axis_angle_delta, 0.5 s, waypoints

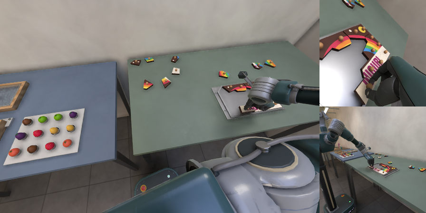R 242 -559 51, 0 0 -100, -2 -100 0, 3, tips 15 33 124, 16 57 125, 7 44 65, -10 42 58, -21 41 52. Base. Head -22 58. Camera 114 -32 571, 49 -19 -85, -38 -93 0

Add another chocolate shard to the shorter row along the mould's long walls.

position: 0.2 -0.1 -0.1; gripper: 0.0; thumb: 0.1 0.7 -0.2; index: 0.1 -0.6 -0.2; middle: 0.0 0.0 0.0; ring: 0.0 -0.1 0.1; little: 0.0 0.0 0.0
base: 0.0 0.0 0.0
